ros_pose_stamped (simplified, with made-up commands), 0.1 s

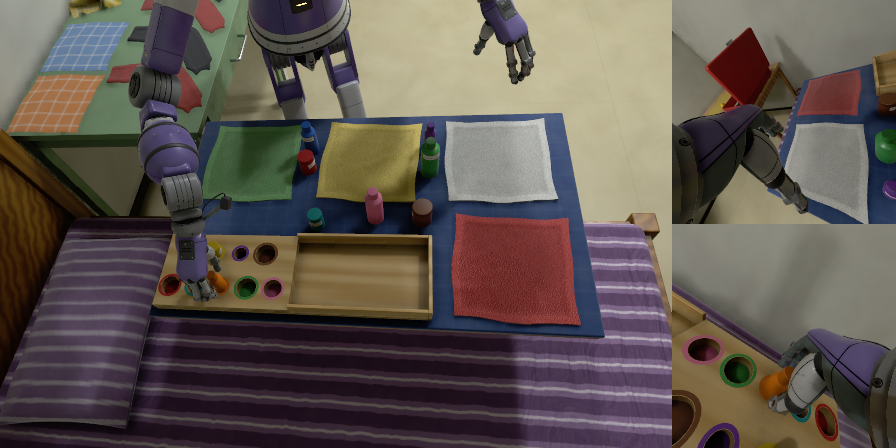R 577 -370 65, 2 1 -100, 94 -35 1, 48, tips 15 15 124, 23 78 126, 7 78 125, -10 40 66. L 363 359 243, 0 0 -100, -94 -34 0, 96, tips 15 12 123, 21 -106 124, 4 -106 125, -13 -107 122. Base. Camera 1094 -92 992, -52 2 -85, 25 96 -13
right_pose: {position: {x: 0.5773, y: -0.3701, z: 0.0654}, orientation: {x: -0.821, y: -0.571, z: -0.011, w: 0.001}}
right_gripper: {position: 0.0476}
right_thumb: {thumb_x: 0.0153, thumb_y: 0.0152, thumb_z: 0.1243}
right_index: {index_x: 0.0235, index_y: 0.0777, index_z: 0.1256}
right_middle: {middle_x: 0.0068, middle_y: 0.0779, middle_z: 0.1249}
right_ring: {ring_x: -0.0100, ring_y: 0.0401, ring_z: 0.0657}
left_pose: {position: {x: 0.3626, y: 0.3591, z: 0.2427}, orientation: {x: 0.819, y: -0.573, z: 0.001, w: 0.000}}
left_gripper: {position: 0.0960}
left_thumb: {thumb_x: 0.0150, thumb_y: 0.0120, thumb_z: 0.1231}
left_index: {index_x: 0.0211, index_y: -0.1057, index_z: 0.1242}
left_middle: {middle_x: 0.0040, middle_y: -0.1062, middle_z: 0.1253}
left_ring: {ring_x: -0.0125, ring_y: -0.1069, ring_z: 0.1215}
base: {forward: 0.0000, left: 0.0000, turn_left: 0.000}

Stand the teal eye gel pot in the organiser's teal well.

right_pose: {position: {x: 0.5772, y: -0.3701, z: 0.0850}, orientation: {x: -0.820, y: -0.573, z: -0.011, w: 0.001}}
right_thumb: {thumb_x: 0.0150, thumb_y: 0.0149, thumb_z: 0.1243}
right_index: {index_x: 0.0234, index_y: 0.0777, index_z: 0.1256}
right_middle: {middle_x: 0.0068, middle_y: 0.0773, middle_z: 0.1248}
right_ring: {ring_x: -0.0100, ring_y: 0.0402, ring_z: 0.0654}
left_pose: {position: {x: 0.3625, y: 0.3590, z: 0.2427}, orientation: {x: 0.819, y: -0.573, z: 0.001, w: 0.000}}
base: {forward: 0.0001, left: 0.0001, turn_left: 0.000}
